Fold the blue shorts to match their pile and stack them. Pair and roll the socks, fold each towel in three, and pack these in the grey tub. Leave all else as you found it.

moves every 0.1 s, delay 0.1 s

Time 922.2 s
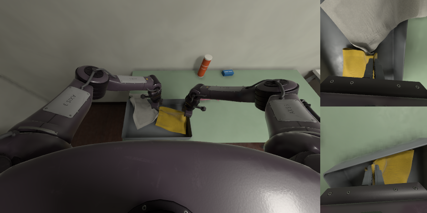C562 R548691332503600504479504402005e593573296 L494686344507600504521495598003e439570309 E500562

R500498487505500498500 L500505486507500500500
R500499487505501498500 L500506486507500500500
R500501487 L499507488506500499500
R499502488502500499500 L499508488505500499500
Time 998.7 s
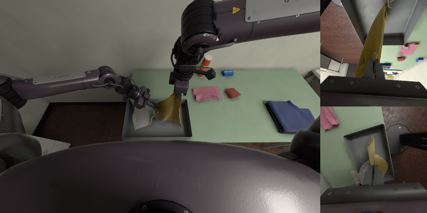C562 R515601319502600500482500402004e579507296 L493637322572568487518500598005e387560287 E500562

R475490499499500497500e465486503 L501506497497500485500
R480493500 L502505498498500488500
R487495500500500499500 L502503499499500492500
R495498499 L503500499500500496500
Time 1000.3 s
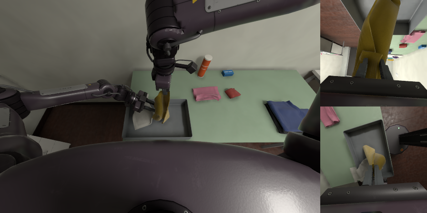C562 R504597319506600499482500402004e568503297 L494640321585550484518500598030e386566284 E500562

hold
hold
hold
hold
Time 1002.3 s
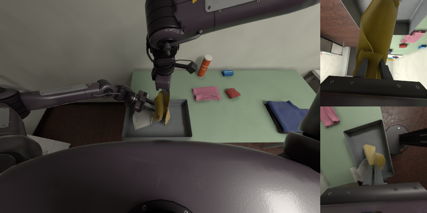C562 R504597319506600499482500402004e568503297 L494640321585550484518500598030e386566284 E500562

hold
hold
hold
hold
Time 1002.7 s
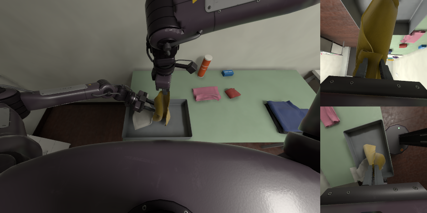C562 R504597319506600499482500402004e568503297 L494640321585550484518500598030e386566284 E500562

hold
hold
hold
hold
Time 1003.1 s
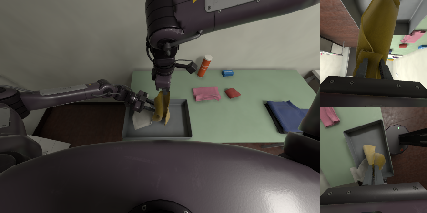C562 R504597319506600499482500402004e568503297 L494640321585550484518500598030e386566284 E500562

hold
hold
hold
hold
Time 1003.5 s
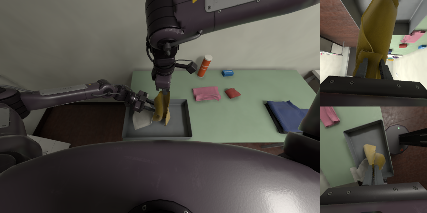C562 R504597319506600499482500402004e568503297 L494640321585550484518500598030e386566284 E500562

hold
hold
hold
L498498500
L494497501500500499500
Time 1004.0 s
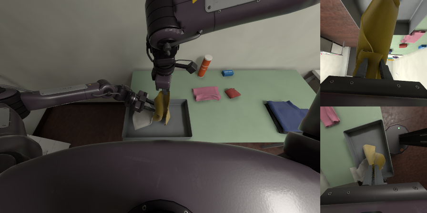C562 R504597319506600499482500402004e568503297 L494640321585550484518500598030e386566284 E500562

L489496502
L486496503500500499500
L485496504500500498500
L486496503
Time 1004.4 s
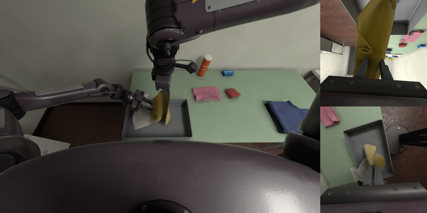C562 R504597319506600499482500402004e568503297 L488639323586548484518500598030e384564282 E500562

L489497502499499499500
L493498501
L497499500500500500500
hold
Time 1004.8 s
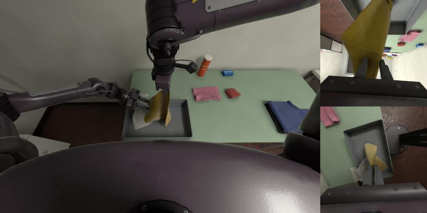C562 R504597319506600499482500402004e568503297 L484638324587547485517500598030e382563280 E500562

hold
hold
hold
hold
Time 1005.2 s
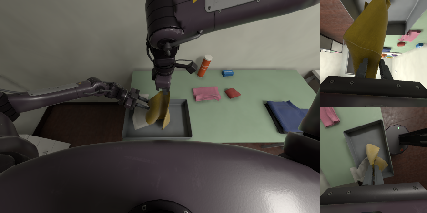C562 R504597319506600499482500402004e568503297 L484638324587547484518500598030e382563280 E500562

hold
hold
hold
hold
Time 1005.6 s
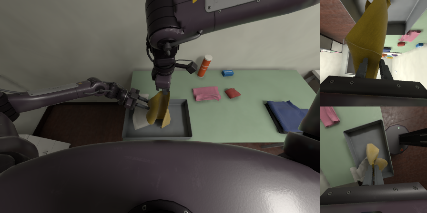C562 R504597319506600499482500402004e568503297 L484638324587547484518500598030e382563280 E500562

hold
hold
hold
hold
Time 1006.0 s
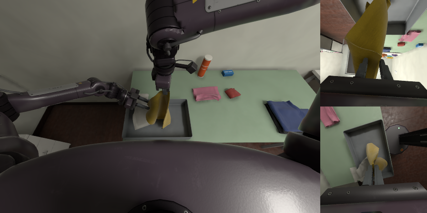C562 R504597319506600499482500402004e568503297 L484638324587547484518500598030e382563280 E500562

hold
hold
hold
hold
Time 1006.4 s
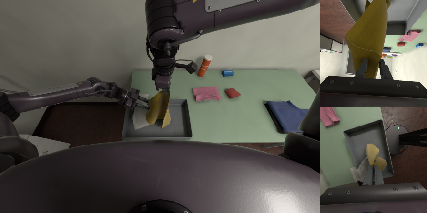C562 R504597319506600499482500402004e568503297 L484638324587547484518500598030e382563280 E500562

hold
hold
hold
hold
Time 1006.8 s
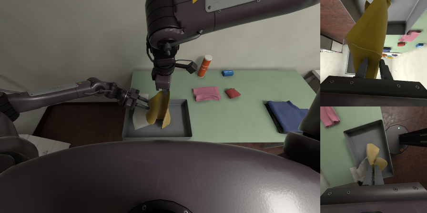C562 R504597319506600499482500402004e568503297 L484638324587547484518500598030e382563280 E500562

hold
hold
hold
hold
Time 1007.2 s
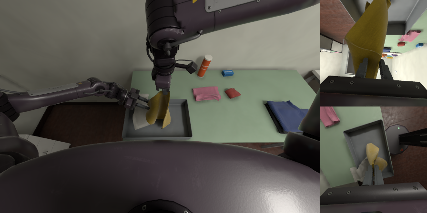C562 R504597319506600499482500402004e568503297 L484638324587547484518500598030e382563280 E500562

hold
hold
hold
hold
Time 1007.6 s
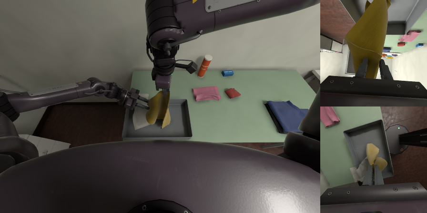C562 R504597319506600499482500402004e568503297 L484638324587547484518500598030e382563280 E500562

hold
hold
L499499499500500500490
L498498499500500500490
L498498499500500500490
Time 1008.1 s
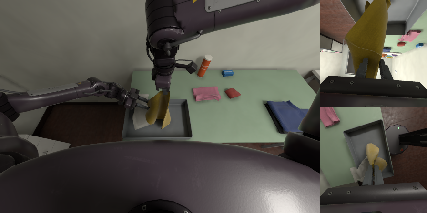C562 R504597319506600499482500402004e568503297 L483638324587547484518500598030e382563280 E500562

L500498499
hold
L501499499500500500490
L501499499500500500490
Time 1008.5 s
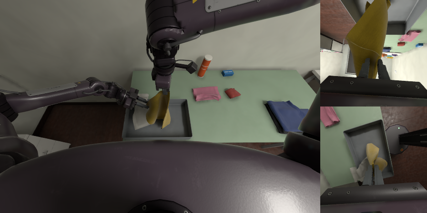C562 R504597319506600499482500402004e568503297 L483637324587547484518500598013e382563280 E500562

L501499499500500500494
L501499499500500500495
hold
hold
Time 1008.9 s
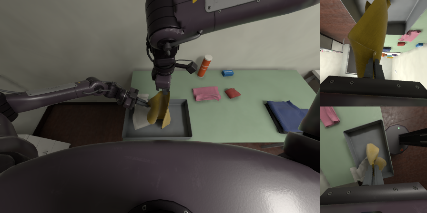C562 R504597319506600499482500402004e568503297 L482637324587547484518501598003e382563280 E500562

hold
hold
L501500498501500501490
hold
L501499499500500500500
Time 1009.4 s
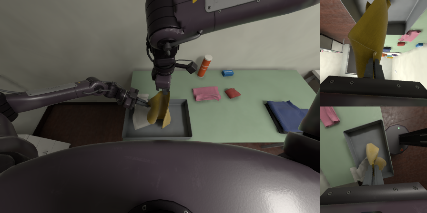C562 R504597319506600499482500402004e568503297 L482637324587547485518500598003e382563280 E500562

hold
hold
hold
hold
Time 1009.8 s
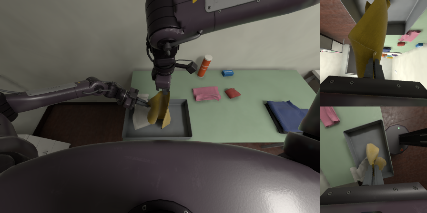C562 R504597319506600499482500402004e568503297 L482637324587547484518500598003e382563280 E500562

hold
hold
R508499499 L503496499501500504500
R515500499501500502500 L505492500502500509500
R523502499501500504500 L508487501502500513500
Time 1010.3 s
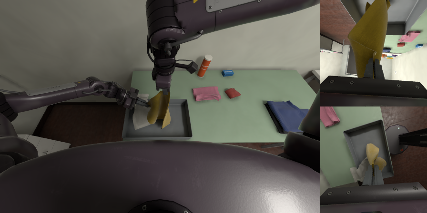C562 R506597319506600499482500402004e572504296 L483636324585550485518500598003e382561280 E500562

R528504499500500505500 L511485500503500516500
R529505500501500505500 L511484500503500517500
R528506500501500504500e530506489 L509485501503500517500e512481519
R525507499501500504500 L508486502503501516500
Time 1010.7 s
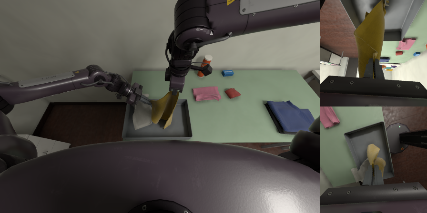C562 R517599320499600501482500402004e586507292 L486630325571569488517500598003e384554286 E500562

R524507499501500504500 L508486502503501516500
R524509499500500503500 L508486501503500516500
R524511498500500503500 L509486501503500515500
R524513497501500503500 L509486502503500514500
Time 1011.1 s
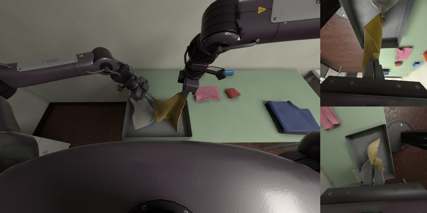C562 R528603320493600501482500402004e598511287 L490624326552585491518500598003e393546295 E500562

R523515498501500503500 L508487502503500515500
R522517498501500503500e519512489 L508488501502500515500
R521517497501500503500 L507488501502500514500
R516514497 L505490501502500510500
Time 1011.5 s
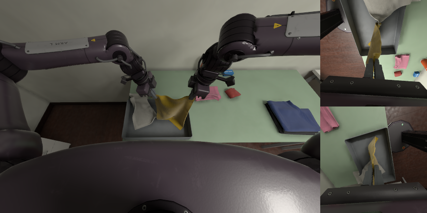C562 R537611319488599502482500402004e607517281 L493619328532595494518500598003e405538303 E500562

R510510498500500501500e509513497 L504493500501500507500
R503504498
L498499499501500501500
R498499499
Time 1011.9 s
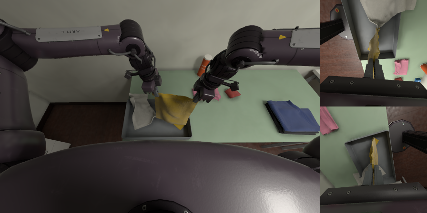C562 R541614319486599502483500402004e610521280 L494616328523597496518500598003e409535305 E500562

hold
L500499499
hold
hold
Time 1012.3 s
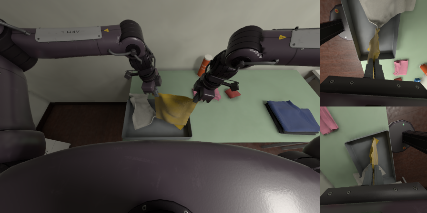C562 R541614319487599502483500402004e610521280 L495616329523597497518499598003e410535305 E500562

hold
hold
hold
hold
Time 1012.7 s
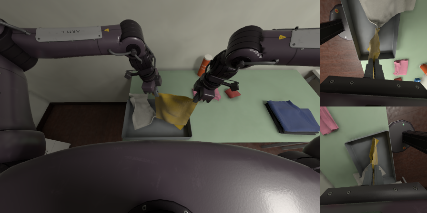C562 R541614319487599502483500402004e610521280 L494616328523597496518499598003e410535305 E500562

hold
hold
hold
hold
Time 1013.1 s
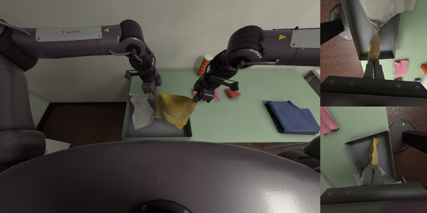C562 R541614319487599502483500402004e610521280 L494616328523597496518499598003e410535305 E500562

hold
hold
hold
hold
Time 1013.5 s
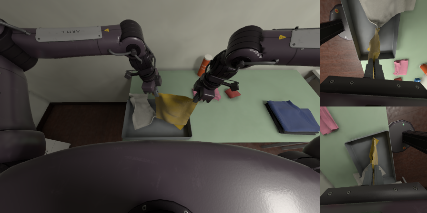C562 R541614319487599502483500402004e610521280 L494616328523597496518499598003e410535305 E500562

hold
hold
hold
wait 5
R502494502501500500500 L500496501
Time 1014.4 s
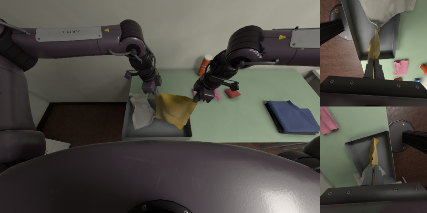C562 R541614319487599502483500402004e610521280 L494616328523597496518499598003e410535305 E500562

R505488506 L501493504501499500500
R507483510502499500500 L503490508502499501500
R508480513503499500500 L503489510503499501500
R508482515503500499500 L503490511503499500500
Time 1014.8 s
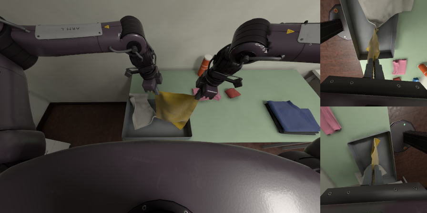C562 R544609323487599505483502401004e612519277 L496613332522597498517498599003e412533306 E500562

R506486517503500499500 L503492512503499500500
R502491518503499499500 L502495513504499501500e508493502
R500495519504499499500 L501498513504500501500
R499498520504500499500 L501499513504500500500
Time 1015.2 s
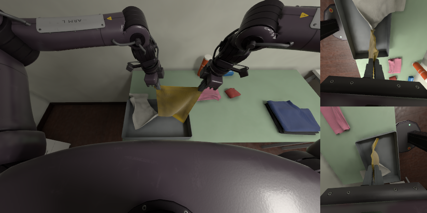C562 R546604331487599509484507402004e610518278 L497611337521598504516493599003e415531306 E500562

R499499521504500499500 L501499513504500499500
R498498522505500499500e491496509 L501499513505500499500
R497498523505500500500e491496509 L501500513505500499500
R497499524505500499500e489498512 L501500514505500499500
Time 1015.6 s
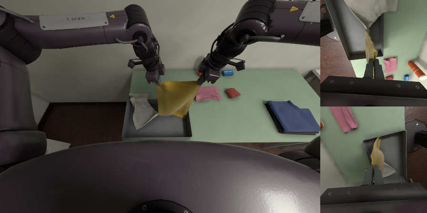C562 R546604341489598515484513402004e607516281 L498611343522597509516487598003e416531306 E500562

R497499525505500499500e488499513 L502501514505500499500
R497499520504500499500e490499510 L501501511505500499500
R497499513503500500500 L500500507
R498499506502500500500 L500499502502500499500
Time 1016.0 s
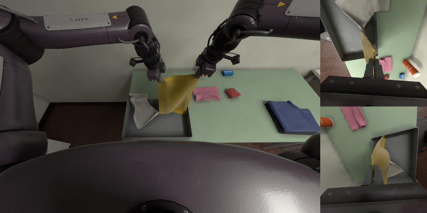C562 R545604351490597521485519403004e603516284 L499611349523596516516480597003e417532307 E500562

hold
R499498498 L499499498
hold
hold
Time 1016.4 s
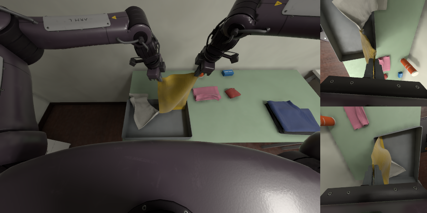C562 R545603352489597522485520403004e603516285 L499611350524596517516479597003e416532307 E500562

hold
L498500499
R498499498 L497499499
R498499498 L498499499500500500500
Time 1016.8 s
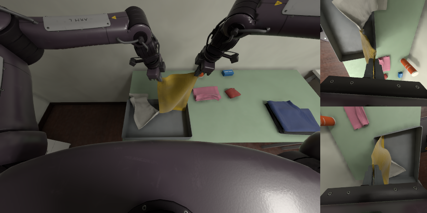C562 R545603352489597522484520403004e603516285 L499611350524596517515479597003e416532307 E500562

hold
hold
hold
hold
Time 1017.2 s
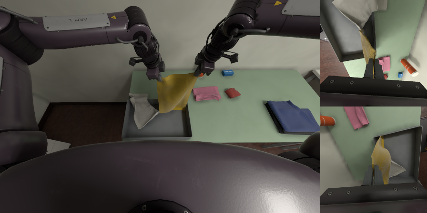C562 R545603352490597522485520403004e603516285 L499611350524596516516479597003e416532307 E500562

hold
hold
R501495497499500500500 L497494499499499500500
R502491494498500500500 L496489500497499500500
R503489492497499501500 L495485500496499501500
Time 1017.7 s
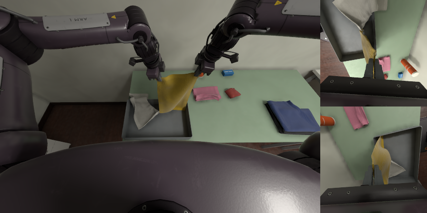C562 R545602352490597521484519403004e603515284 L498610350524596515515481597003e416531306 E500562

R503489489496499501500 L495486499496499501500
R502493486496499501500 L496491497496499501500
R499498484496499500500 L496497494497500501500
R497500483496500500500 L496500490497500500500
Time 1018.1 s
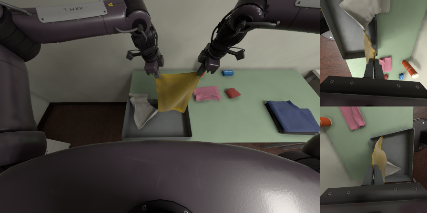C562 R546599347488598515486514402004e605515282 L496605350522597510514487598003e417529306 E500562

R496500481 L496500486497500500500
R495500480498500500500 L496500483498500500500
R496501480498500500500e502498497 L497500482499500500500
R497502481 L498501484499500500500
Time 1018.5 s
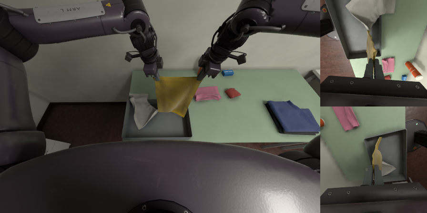C562 R545600339488599511486510401004e607515280 L495606344522597506514490599003e414530305 E500562

R497504482 L498503485
R497506484 L498505486
R497508485 L498507487
R497510485 L497509487e497502499
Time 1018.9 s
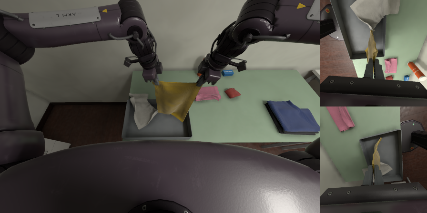C562 R544602333488599511485509401004e609517278 L495608339522597506514491599003e412531305 E500562

R497511486 L497509487
R498509488 L498507489
R498506492 L498505492
R499503496 L498503496
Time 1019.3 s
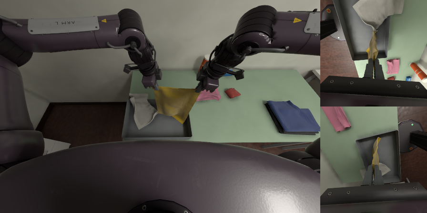C562 R543607327488599511486509401004e610519278 L494612334522597506514491599003e410532305 E500562

hold
hold
hold
hold
